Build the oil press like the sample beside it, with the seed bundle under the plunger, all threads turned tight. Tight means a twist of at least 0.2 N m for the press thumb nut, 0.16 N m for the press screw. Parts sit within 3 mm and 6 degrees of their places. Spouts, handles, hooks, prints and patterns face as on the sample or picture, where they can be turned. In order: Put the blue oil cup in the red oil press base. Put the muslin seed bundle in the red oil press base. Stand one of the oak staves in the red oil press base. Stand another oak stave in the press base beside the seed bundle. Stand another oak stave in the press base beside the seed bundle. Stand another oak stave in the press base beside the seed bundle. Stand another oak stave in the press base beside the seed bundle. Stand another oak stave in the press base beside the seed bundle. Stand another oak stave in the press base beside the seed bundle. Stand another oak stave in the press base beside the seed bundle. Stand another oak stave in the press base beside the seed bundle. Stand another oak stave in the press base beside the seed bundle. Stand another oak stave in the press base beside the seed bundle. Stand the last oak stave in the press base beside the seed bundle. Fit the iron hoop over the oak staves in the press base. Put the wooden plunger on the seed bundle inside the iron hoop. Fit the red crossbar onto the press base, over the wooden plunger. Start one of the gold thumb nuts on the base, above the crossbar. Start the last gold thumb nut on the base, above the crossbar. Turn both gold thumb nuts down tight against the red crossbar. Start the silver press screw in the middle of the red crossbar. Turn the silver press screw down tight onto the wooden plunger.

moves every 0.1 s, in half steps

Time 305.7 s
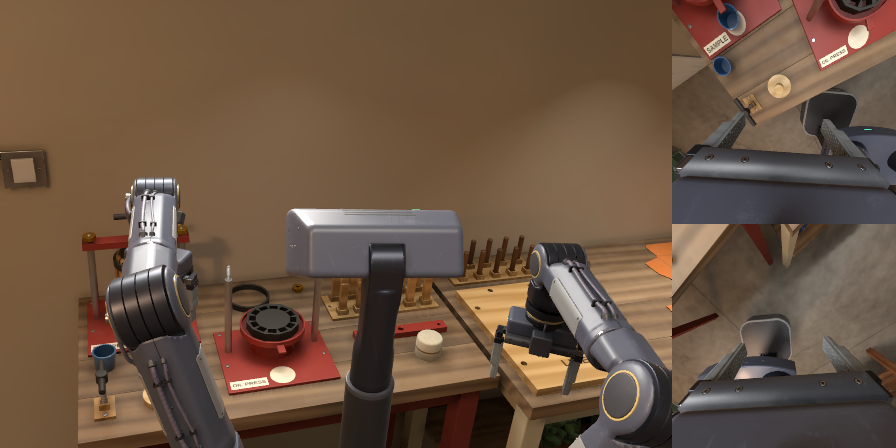C528 R596696483500600500596500472110e602638404 L433695516500600500596500472110e448638439

R501498497 L501498497
B503500504
B511498514
B522497527
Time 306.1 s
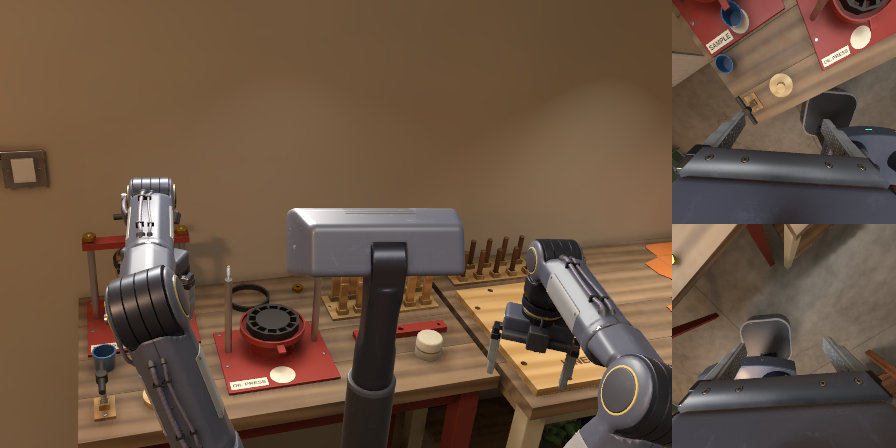C528 R595696487500600500597500474110e603638408 L431695516500600500597500474110e448638440

B533496540
B542495551
B549495561
B553495567
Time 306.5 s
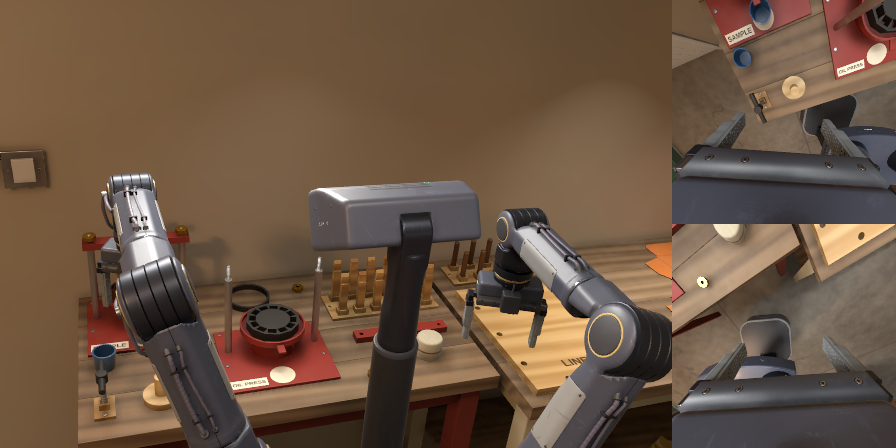C528 R587696516500600500600500490110e607638436 L421695518500600500600500490110e450638445

B558494574
B559494574
B559495572
B556495570
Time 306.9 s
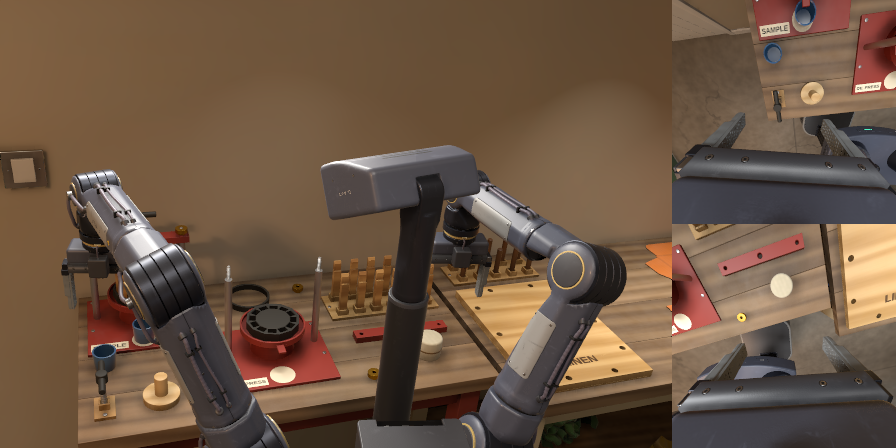C528 R569696553500600500599500513110e606638478 L406695518500600500599500513110e450638453

B552495566
B544495555
B536496545
B527497534
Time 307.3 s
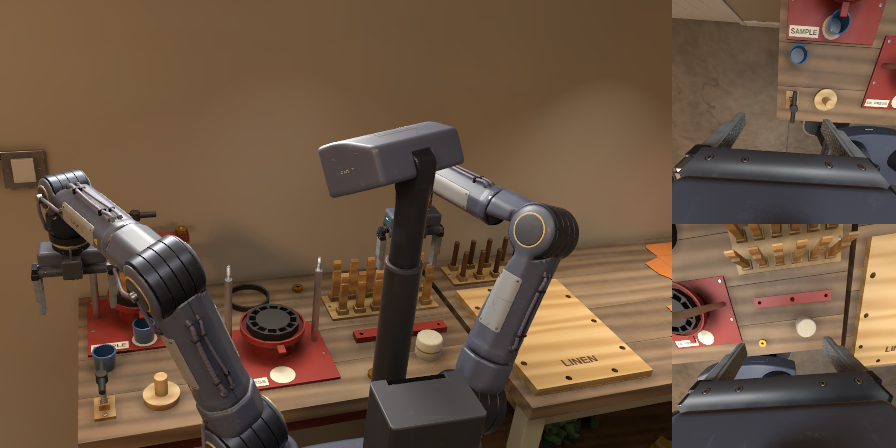C528 R550696576500600500596500528110e599638511 L395695515500600500596500528110e450638458

R501500497 B515498519
B506499508
hold
hold
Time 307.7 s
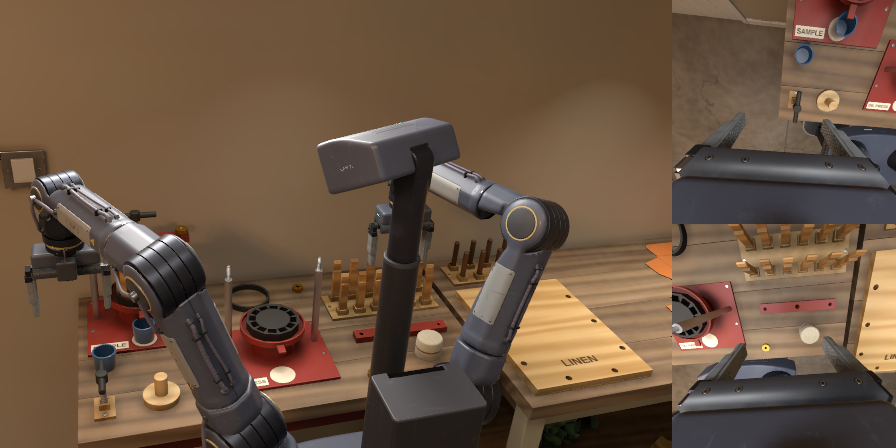C528 R547696578500600500595500531110e596638517 L394695514500600500595500531110e450638459

hold
L501514516500502500460
L504532534
L507558560500504500500
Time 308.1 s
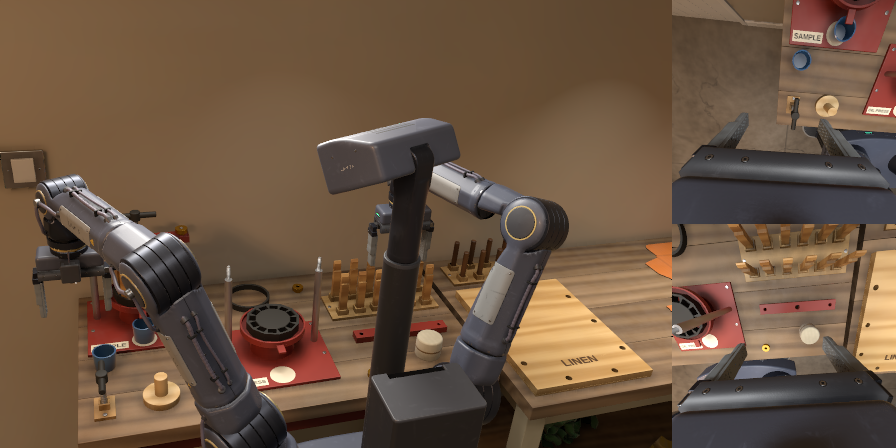C528 R547696579500600500595500531110e596638517 L394700520500600500596500530094e448639461

L508576579500506500500
L508586586500508500500
L509590584501508502500
R502498496 L508592565501506502500
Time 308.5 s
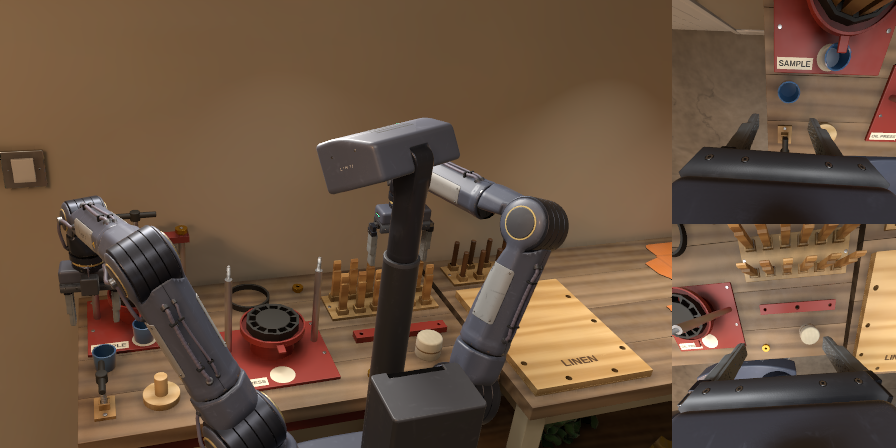C528 R547696579500600500595500531110e596638517 L395717536500600499597500525070e439643473

L505586543
L502572521
L503554508
L503526501
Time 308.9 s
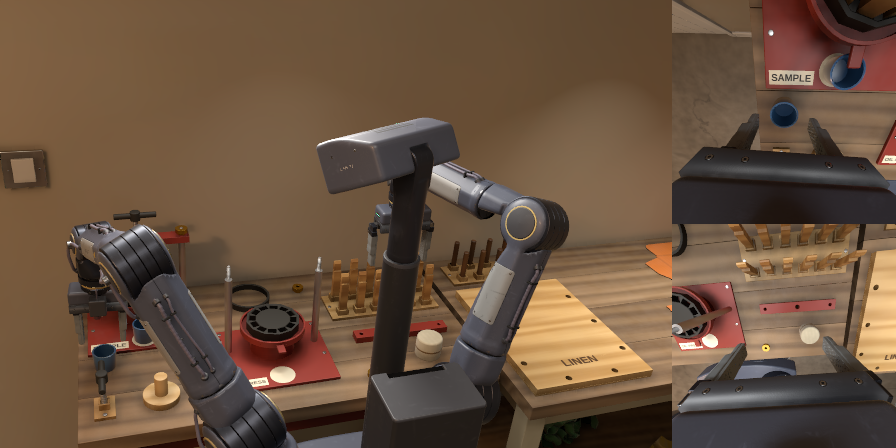C528 R547696578500600500595500531110e596638517 L396733543500600499597500524070e434647480

L502506499
hold
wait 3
L502496496
hold
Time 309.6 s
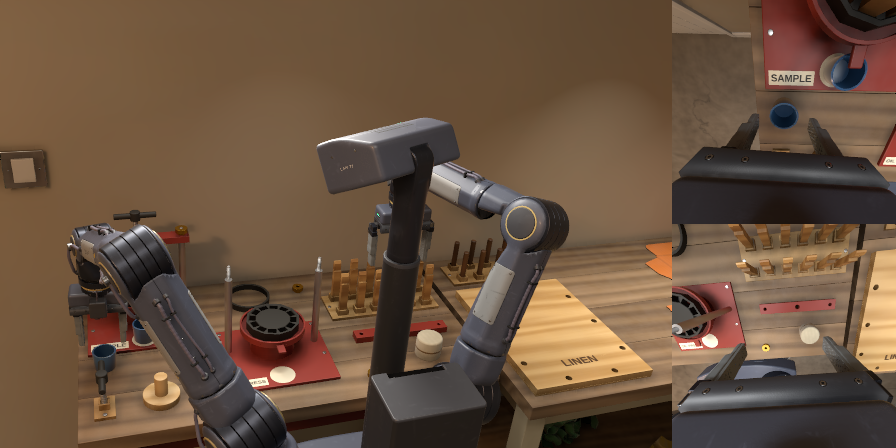C528 R547696578500600500595500531110e596638517 L396734543500600500597500524070e434647480

hold
hold
L502512499
L501526497
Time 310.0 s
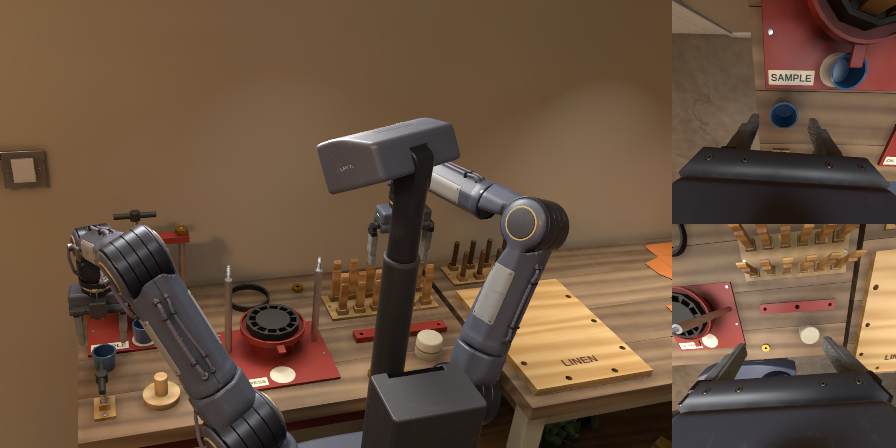C528 R547696578500600500595500531110e596638517 L396735542500600500597500524070e434647480

L501540497
L501548497
L501544497
L502536499502500499470
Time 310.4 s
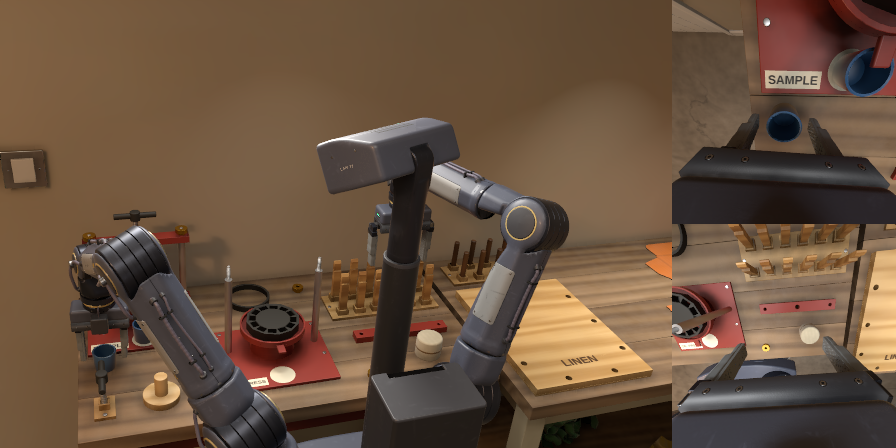C528 R547696578500600500595500531110e596638517 L396744542500600500597500524070e431649483

L502518499
hold
hold
hold
hold
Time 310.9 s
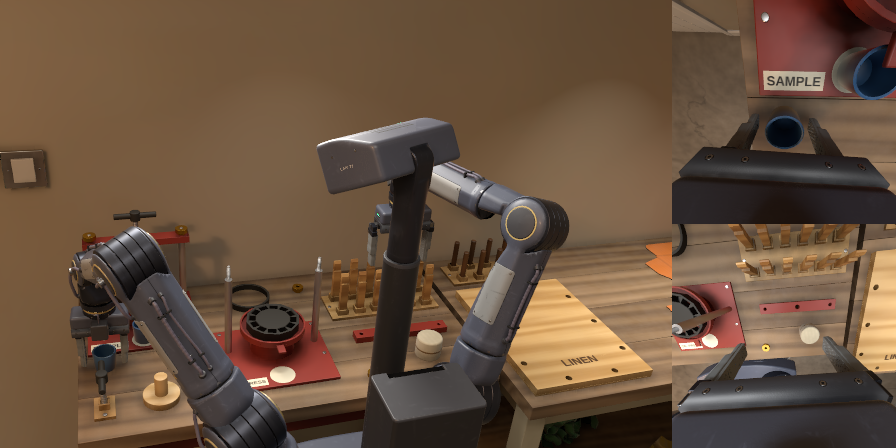C528 R547696578500600500595500531110e596638517 L396747542500600500597499524070e431649483

hold
hold
hold
hold
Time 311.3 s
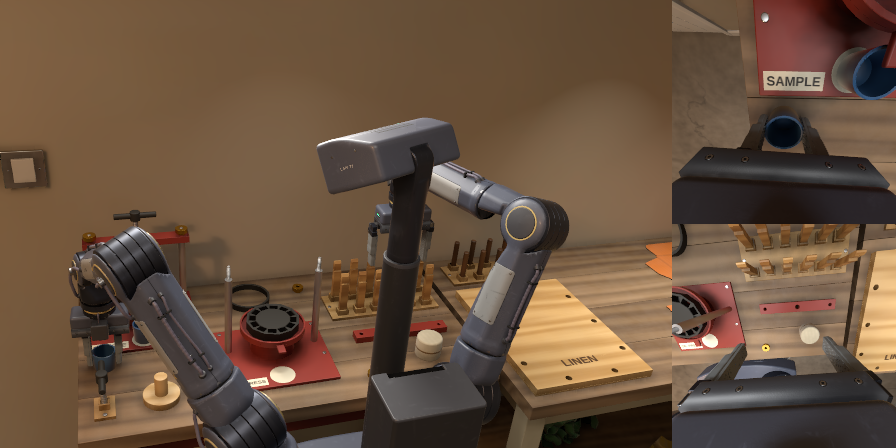C528 R547696578500600500595500531110e596638517 L396747542500600500597499524046e431649483

R503502498500500500472 L502496499
R513512494500496500500 L506480498500500500493
R528528488500494500500 L518462498500500500504
R553550478500488500500 L554452494
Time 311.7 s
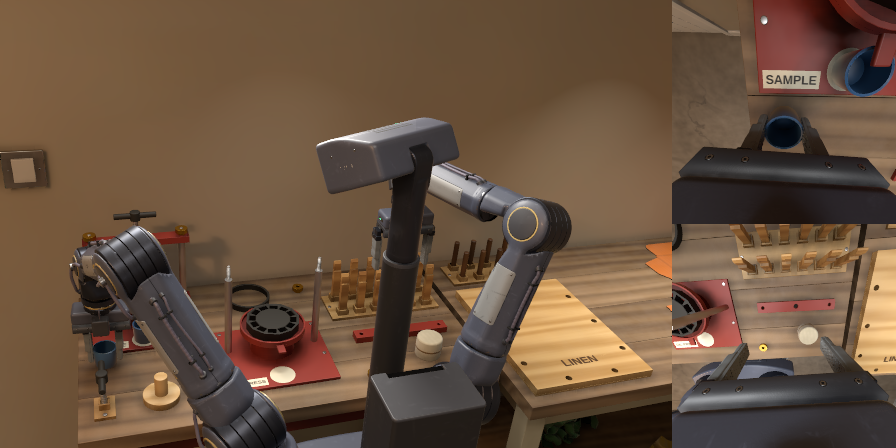C528 R549698578500600500595500532104e598638515 L397745542501600500597499524046e432648482

R570572471500484500500 L589450492
R575582468501482502500 L611450492500498500500
R572588470501482502500 L618450492500496500500
R553586478500486500500 L617452490
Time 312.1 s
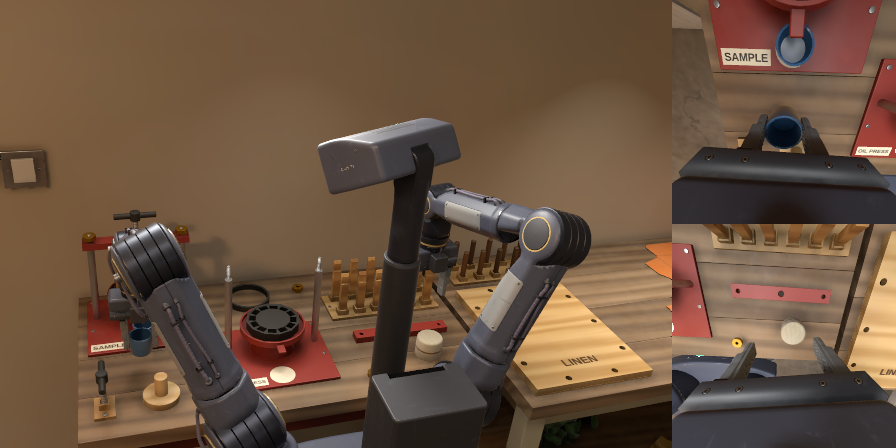C528 R565716571500600500590500545082e602638505 L419733541500600501597500525046e442641473

R536582485 L620452491499498498500
R519566492 L620452491499498498500
R507548495 L622450491499496498500
R502526496 L622454491
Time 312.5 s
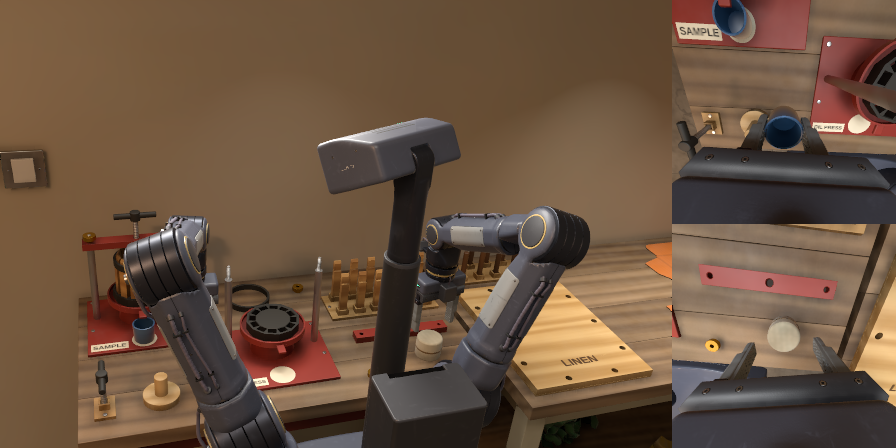C528 R570730570500600500588500547082e601638507 L442724539500600500596500526046e448639465

R501506497500498500500 L622460491499498498500
L626470489
L626482489502496499500
L624502490
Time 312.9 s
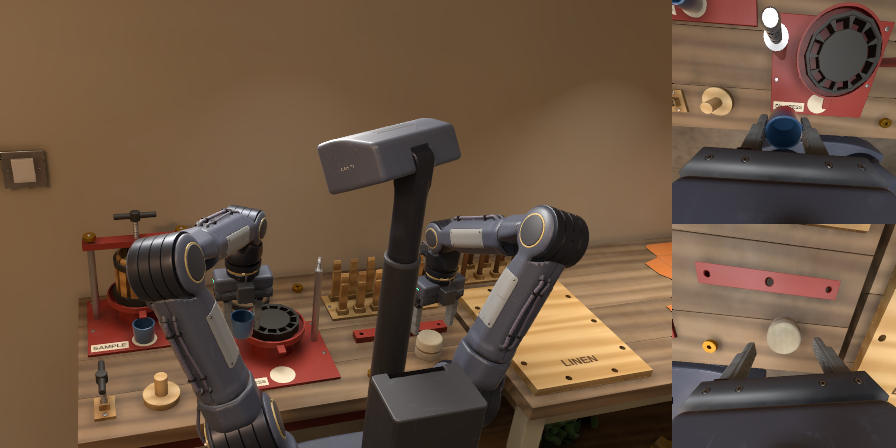C528 R570732569500600499588500548082e601638507 L472716537499600500596500529046e449638465

L615524491499498498500
L588550493
L551570497
L523582499
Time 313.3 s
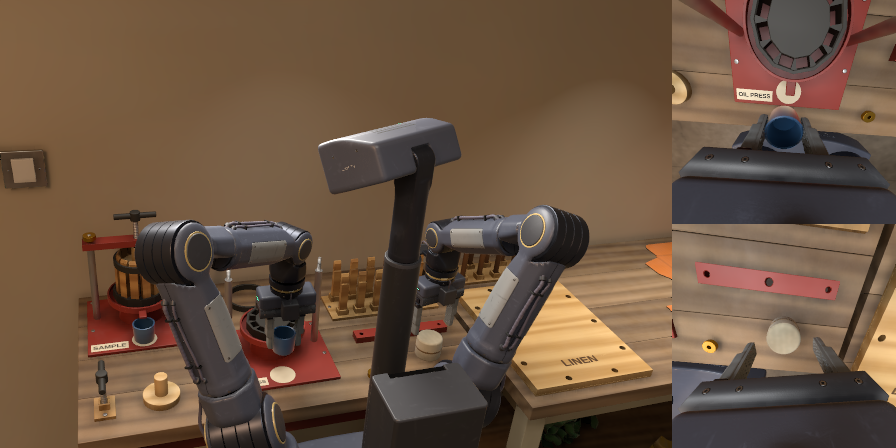C528 R570732569500600500588500548082e601638507 L489724536499600500596501530046e450638476

L509586499
L502570499e494510545
L499552498
L499528498
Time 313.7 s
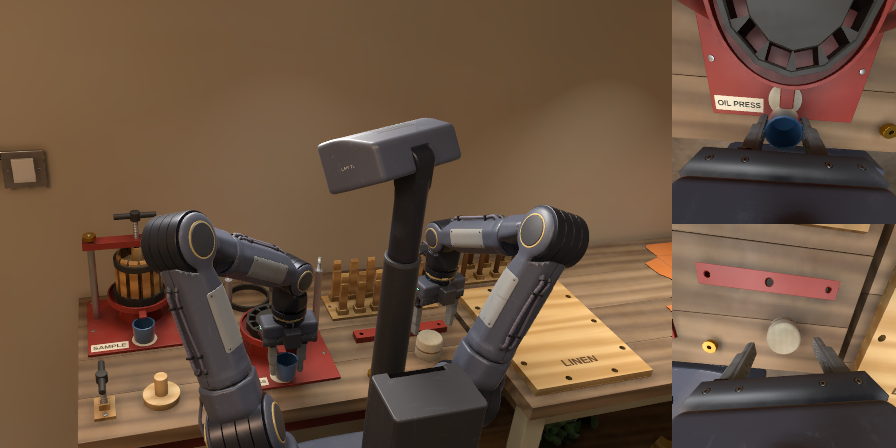C528 R570732569500600500588500548082e601638507 L491742536500600500595500530046e449640486

R501500497
L501498497
hold
hold
hold
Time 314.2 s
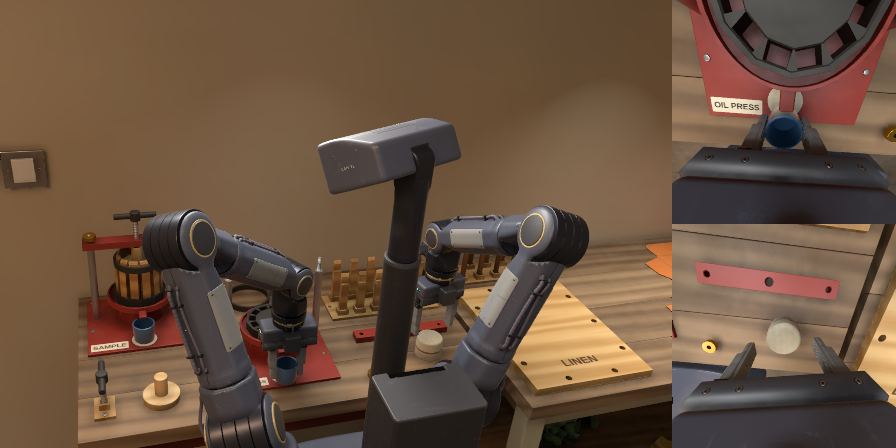C528 R570733569500600500588500548082e601638507 L491743536500600500596500530046e449640487

hold
R499496496 L499500498
hold
hold
hold
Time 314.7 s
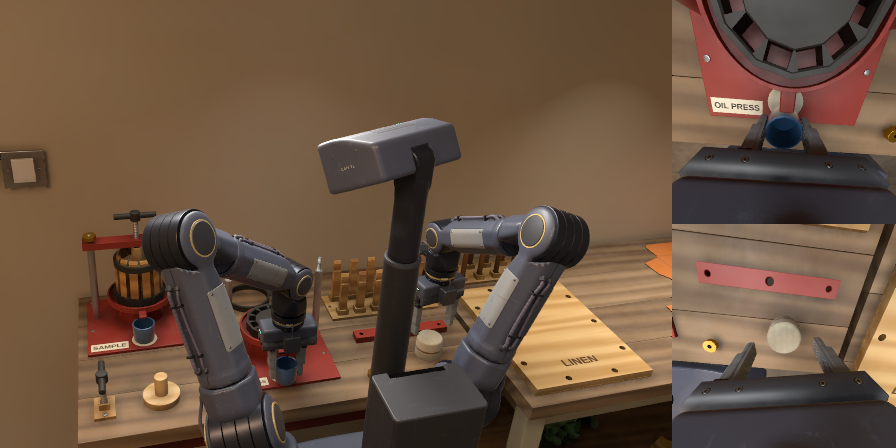C528 R570732569500600500588500548082e601638507 L491743536500600500596500530046e449641487

L496502505
L495508513
L493506522
L493502524
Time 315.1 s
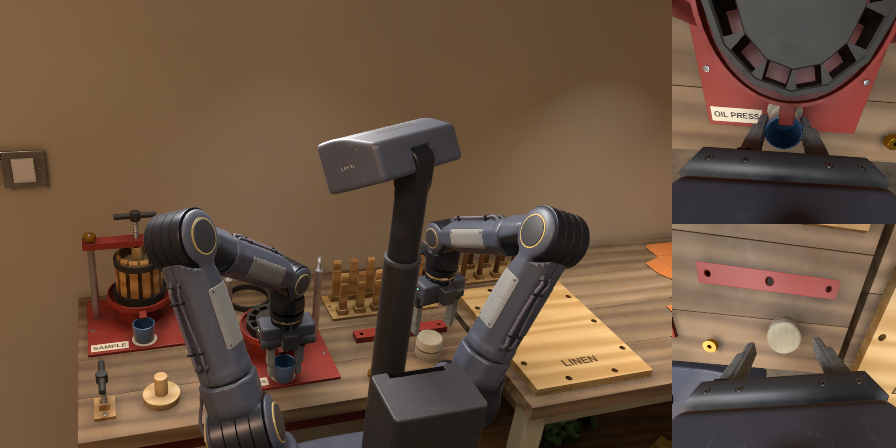C528 R570732569500600500588500548082e601638507 L490745539500600500596500530046e449641490

L495502518
L496504508
L498502501
hold
hold
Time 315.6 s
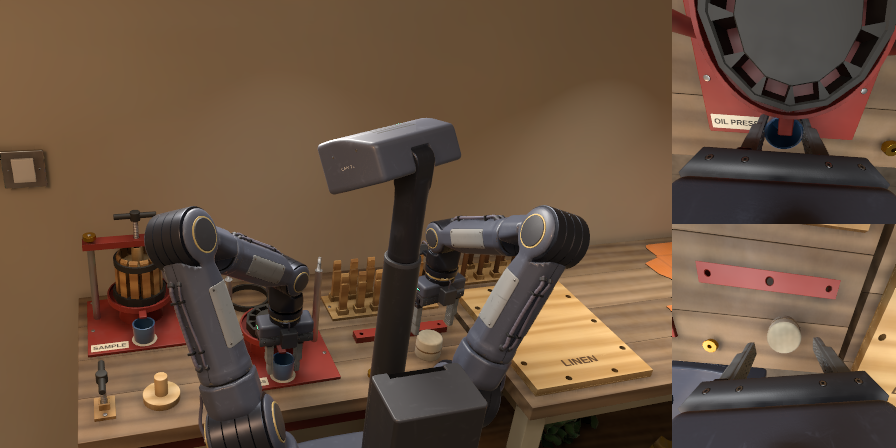C528 R570732569500600500588500548082e601638507 L489745542500600500596500530046e449642492

R499514498
R499532498
R501546497
R501552497
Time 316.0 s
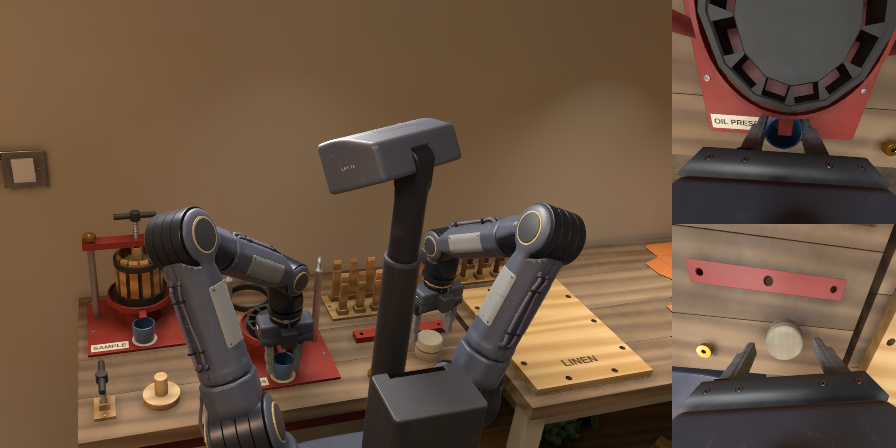C528 R570738569500600500588500548082e600638510 L489745542500600500596500530046e449642492

R501548497
R502536499502500499472 L499502498500500500516
R501518497
hold
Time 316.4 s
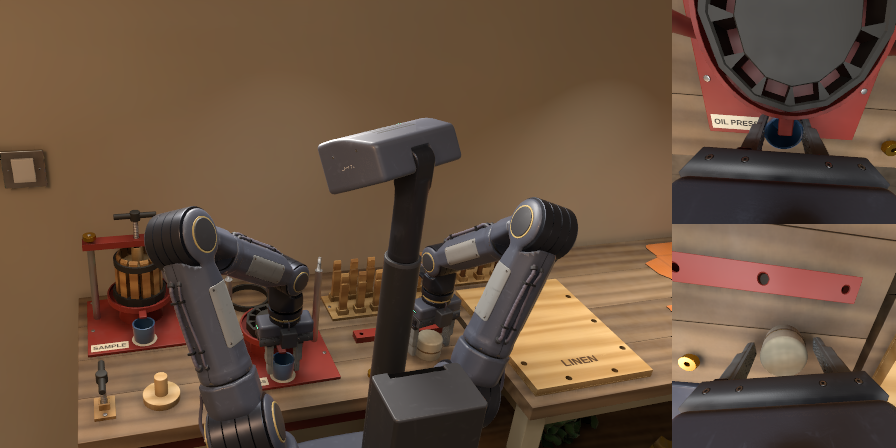C528 R570746569500600500588500548082e599639516 L489745542500600500596500530046e449642492

hold
L501500497
hold
hold
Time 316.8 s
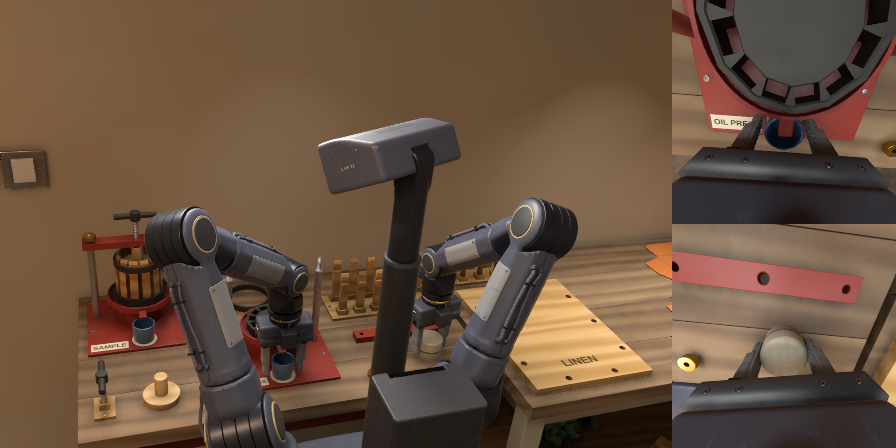C528 R570747569500600500588500548058e599639515 L489746542500600500595500530062e449642492

hold
R499496498 L502496499
R499478498 L502480499
R495456496 L499462498
R477436491 L498440497
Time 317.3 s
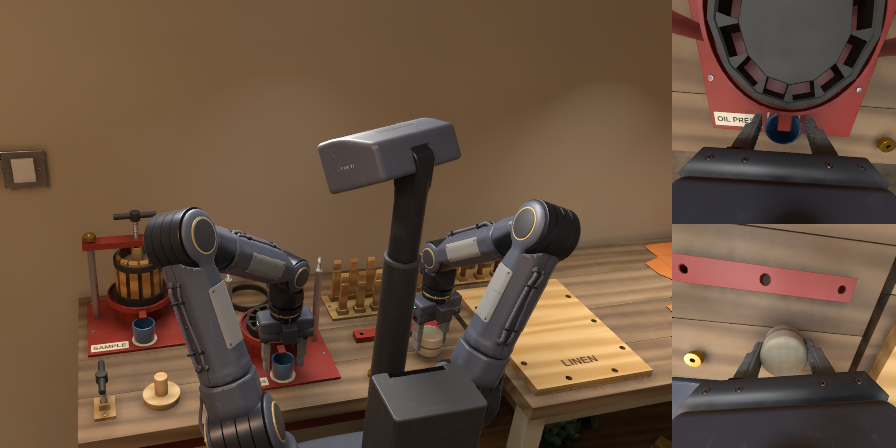C528 R570744569500600500588500548058e600639512 L490743542500600500596500530062e449641489

R453426484 L492424496
R423434475 L480420492
R398450468 L461424485
R383460464 L435430479
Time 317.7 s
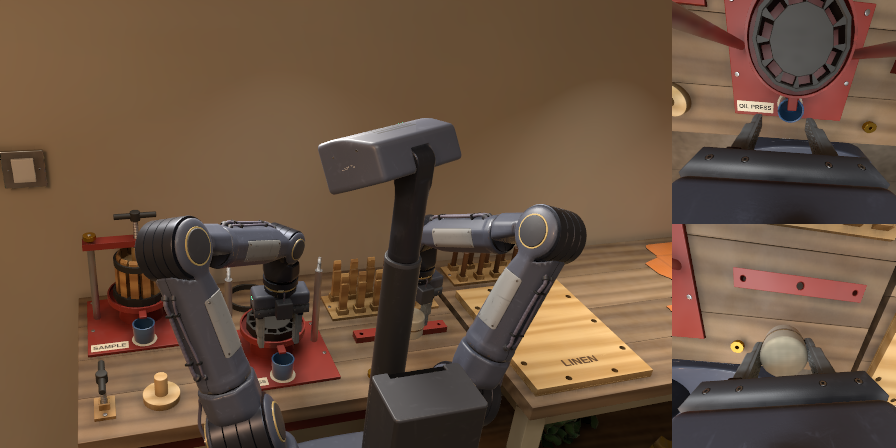C528 R554729564501600500588499548058e600638510 L485725540500600500596500530062e448639477

R380464463 L413438472
R380466463 L403446467
R380466466 L399452465
R381464475 L397454466
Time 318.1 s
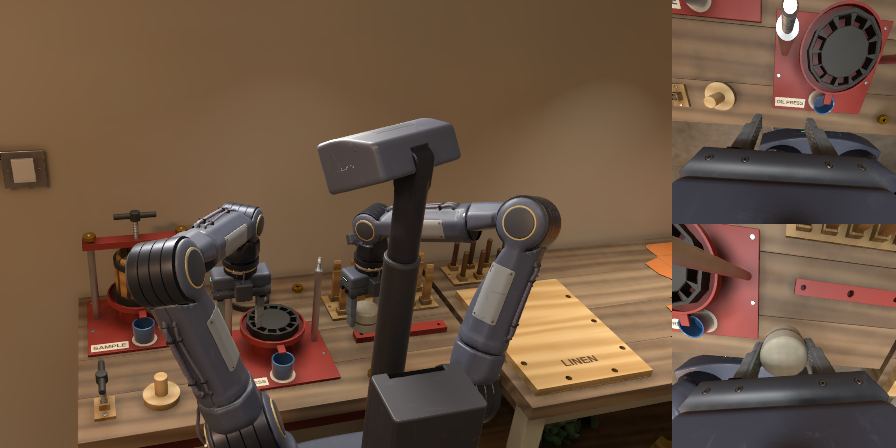C528 R528721557501600500588499548058e592638520 L465713534501600500596499530062e450638459

R380464488 L397454466
R380466505 L401454468
R379466522 L406456469
R385472537 L430466475
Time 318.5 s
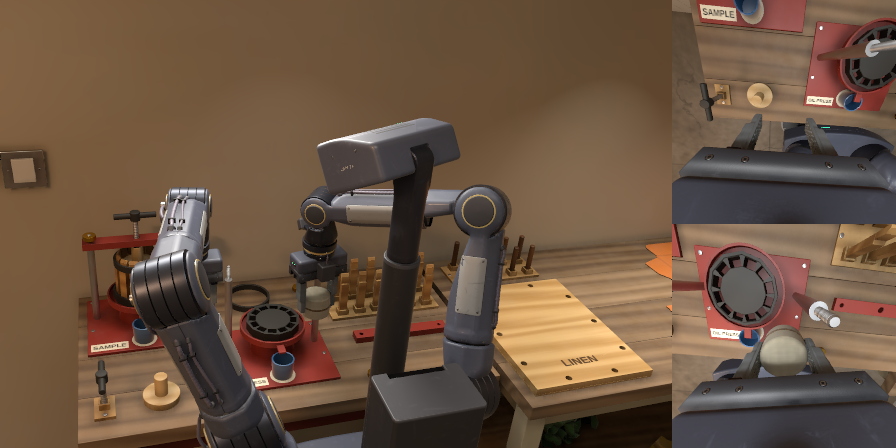C528 R501713558501600500588499548058e574641533 L443703527501600500596499530062e454638450

R394484543 L455478484
R418516536 L480490492
R446548524
R475558512
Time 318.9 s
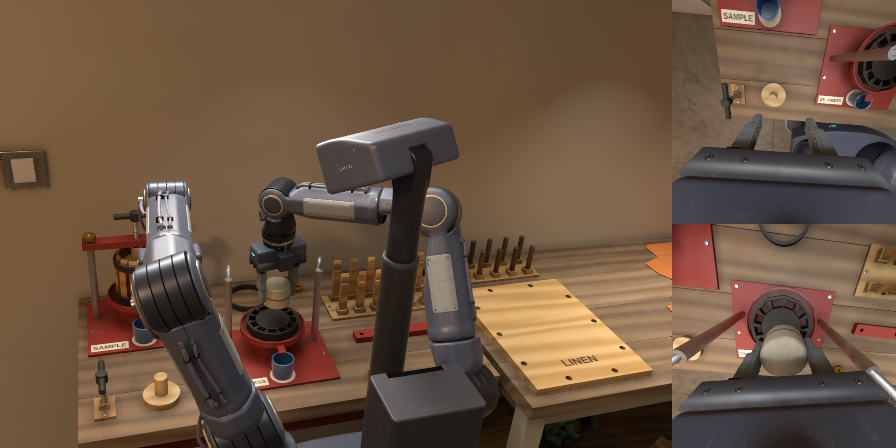C528 R484715565501600500588499548058e556647542 L436701525501600500596499530062e455638449

R493550505 L504498499
R503526501
hold
hold
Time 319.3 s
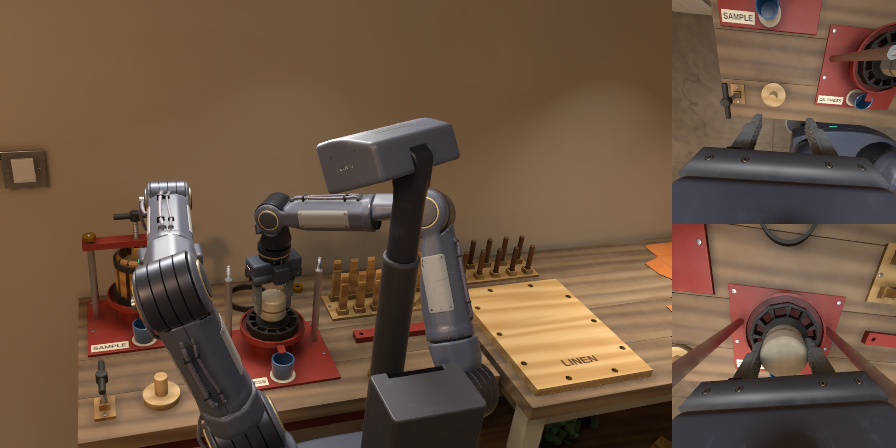C528 R481724566501600500588500548058e554649543 L437700525500600500595500530062e455638449

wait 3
R504498499
L504498499
R504498499
hold
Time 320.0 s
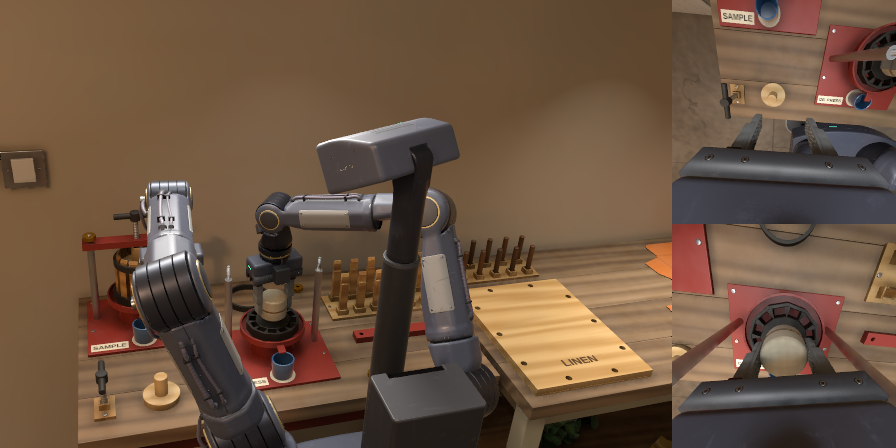C528 R482724566500600500588500548058e555649543 L437700526500600500596500530062e454638449

hold
hold
R501502497
R501508497
R503512498
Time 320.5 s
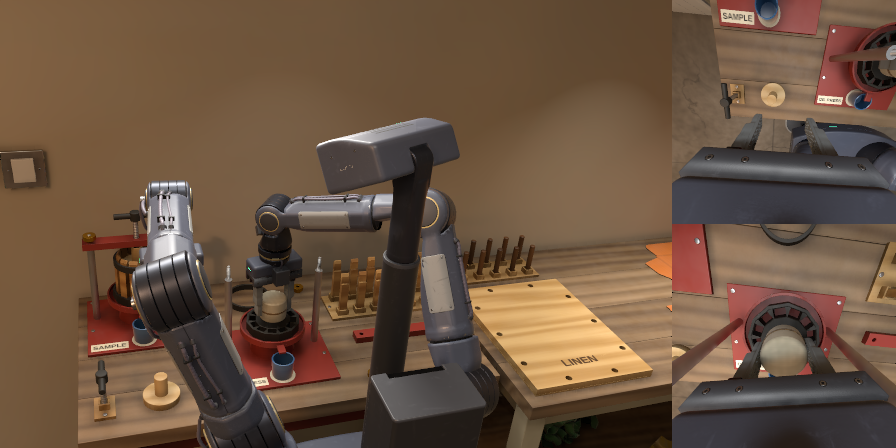C528 R482725566500600500588500548058e554649543 L437700526500600500596500530062e454638449

R503512498
hold
hold
R502500499500500500514
hold
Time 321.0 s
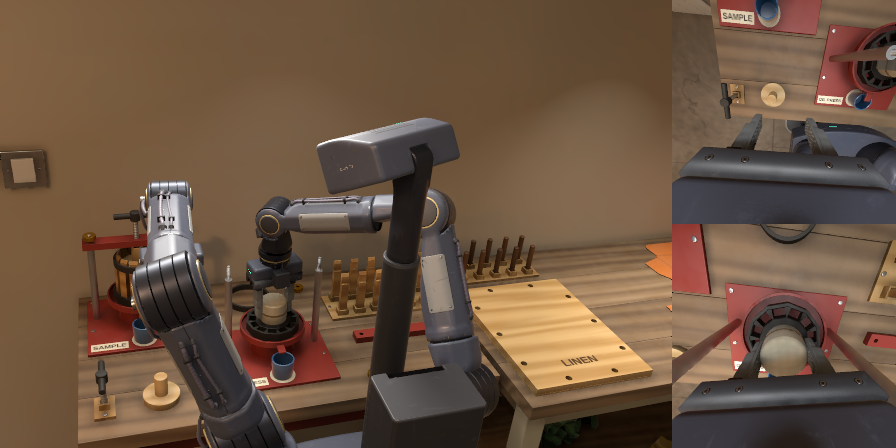C528 R482726566500600500588500548058e554649544 L437700525500600500595500530062e454638449

hold
hold
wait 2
R502496499
R502480499
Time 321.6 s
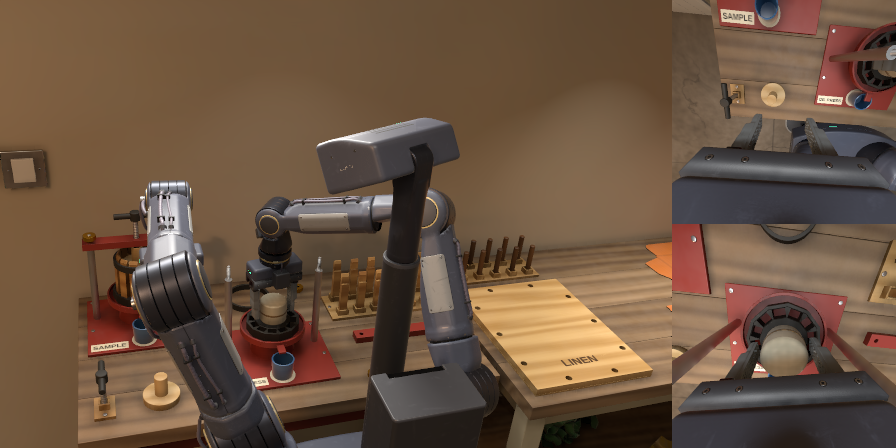C528 R482726566501600500588500548072e554649544 L437700526500600500595500530062e454638449

R502460499
R503438498
R504424502500502500500
R511424519500514500500
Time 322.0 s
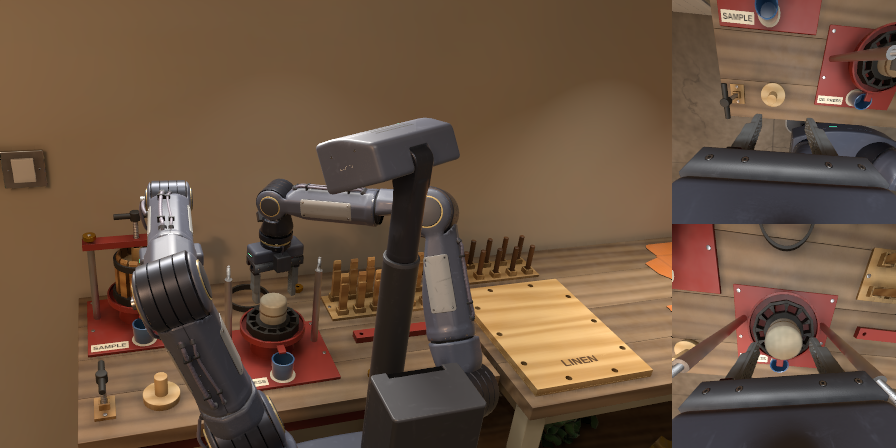C528 R482714566500600500588500547072e556647541 L437700525500600500595500530062e454638449

R522438539500530500460
R533466560500554500460
R544490574500578500460
R554506575500588500500e517504515
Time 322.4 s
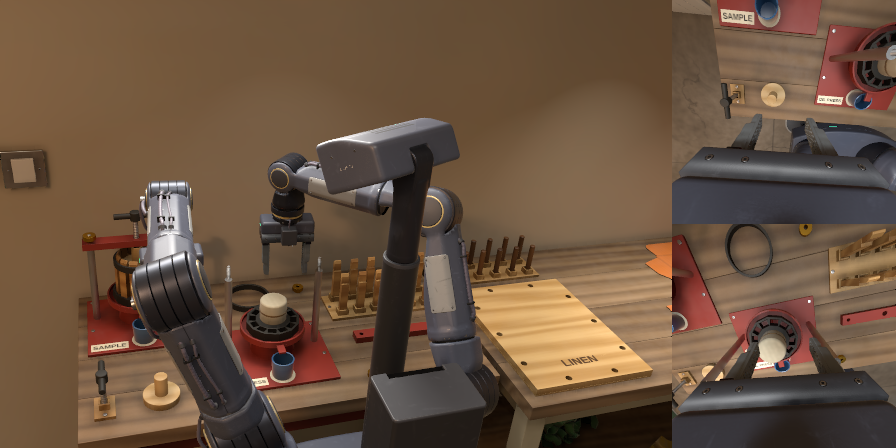C528 R488706578500600499599500511067e557647542 L437700526500600500595500530062e454638449

R563510568500590500460
R573510557502588499472
R578510551502590499500
R577508545503586501500
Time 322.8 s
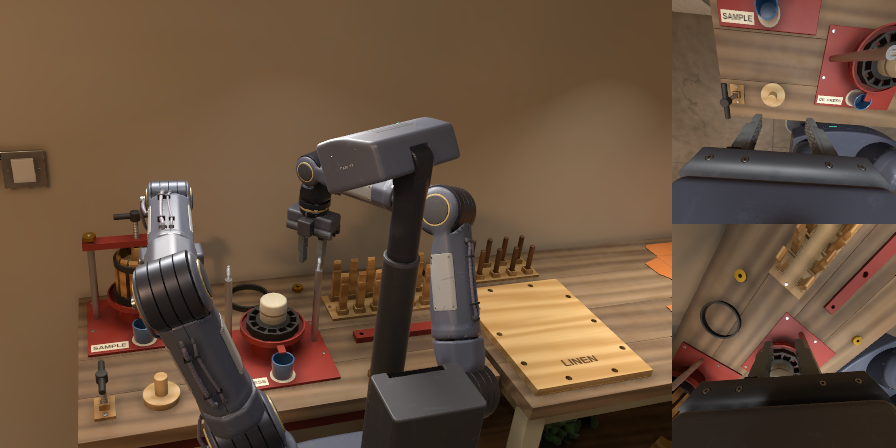C528 R501708590501600499589499454032e563646542 L437700526500600500595500530062e454638449

R580510547502588499500
R575510543500584500500
R570516539500576500500
R546526524500546500500
